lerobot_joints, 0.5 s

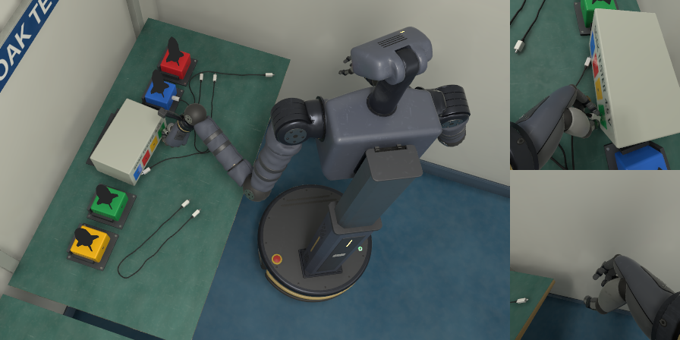R joints 7 30 -41 132 -5 -74 97, 451 -79 143, 32 56 -76, 87 -50 -1, 23, tips 15 21 125, 15 73 125, 6 44 74, -10 40 66, -21 40 59. L joints -13 13 43 112 -1 -89 139, 301 601 56, 66 35 -67, 75 -33 57, 0, tips 7 -39 123, 17 -56 125, 7 -45 62, -10 -44 56, -22 -42 51. Torso joints 762. Base. Camera -563 477 1635, 39 -10 -91, -14 -99 5
{"right_j1.pos": 7.1, "right_j2.pos": 30.3, "right_j3.pos": -40.7, "right_j4.pos": 132.0, "right_j5.pos": -5.1, "right_j6.pos": -74.5, "right_j7.pos": 96.8, "right_grip.pos": 24, "right_thumb_x.pos": 15.2, "right_thumb_y.pos": 20.5, "right_thumb_z.pos": 124.7, "right_index_x.pos": 15.3, "right_index_y.pos": 73.1, "right_index_z.pos": 125.2, "right_middle_x.pos": 6.0, "right_middle_y.pos": 43.7, "right_middle_z.pos": 74.3, "right_ring_x.pos": -10.1, "right_ring_y.pos": 39.9, "right_ring_z.pos": 65.9, "right_little_x.pos": -21.1, "right_little_y.pos": 39.6, "right_little_z.pos": 59.4, "left_j1.pos": -13.3, "left_j2.pos": 12.7, "left_j3.pos": 43.3, "left_j4.pos": 112.4, "left_j5.pos": -1.2, "left_j6.pos": -89.3, "left_j7.pos": 139.3, "left_grip.pos": 0, "left_thumb_x.pos": 6.6, "left_thumb_y.pos": -38.6, "left_thumb_z.pos": 122.6, "left_index_x.pos": 16.9, "left_index_y.pos": -56.1, "left_index_z.pos": 124.9, "left_middle_x.pos": 6.6, "left_middle_y.pos": -44.8, "left_middle_z.pos": 62.3, "left_ring_x.pos": -9.9, "left_ring_y.pos": -43.6, "left_ring_z.pos": 55.8, "left_little_x.pos": -21.8, "left_little_y.pos": -41.7, "left_little_z.pos": 51.0, "t1.pos": 761.8, "forward.pos": 0.0, "left.pos": 0.0, "turn_left.pos": 0.0}

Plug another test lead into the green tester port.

{"right_j1.pos": 7.3, "right_j2.pos": 30.0, "right_j3.pos": -40.8, "right_j4.pos": 131.6, "right_j5.pos": -5.1, "right_j6.pos": -74.5, "right_j7.pos": 96.7, "right_grip.pos": 24, "right_thumb_x.pos": 15.1, "right_thumb_y.pos": 20.6, "right_thumb_z.pos": 124.8, "right_index_x.pos": 15.1, "right_index_y.pos": 73.2, "right_index_z.pos": 125.1, "right_middle_x.pos": 6.0, "right_middle_y.pos": 43.7, "right_middle_z.pos": 74.4, "right_ring_x.pos": -10.2, "right_ring_y.pos": 39.9, "right_ring_z.pos": 65.8, "right_little_x.pos": -20.8, "right_little_y.pos": 39.6, "right_little_z.pos": 59.6, "left_j1.pos": -9.2, "left_j2.pos": 17.8, "left_j3.pos": 32.4, "left_j4.pos": 106.9, "left_j5.pos": -15.5, "left_j6.pos": -96.8, "left_j7.pos": 140.8, "left_grip.pos": 0, "left_thumb_x.pos": 18.7, "left_thumb_y.pos": -67.3, "left_thumb_z.pos": 109.7, "left_index_x.pos": 21.9, "left_index_y.pos": -26.5, "left_index_z.pos": 108.6, "left_middle_x.pos": 6.5, "left_middle_y.pos": -44.8, "left_middle_z.pos": 62.4, "left_ring_x.pos": -10.0, "left_ring_y.pos": -43.6, "left_ring_z.pos": 54.8, "left_little_x.pos": -21.1, "left_little_y.pos": -41.0, "left_little_z.pos": 51.3, "t1.pos": 762.4, "forward.pos": 0.0, "left.pos": 0.0, "turn_left.pos": 0.0}
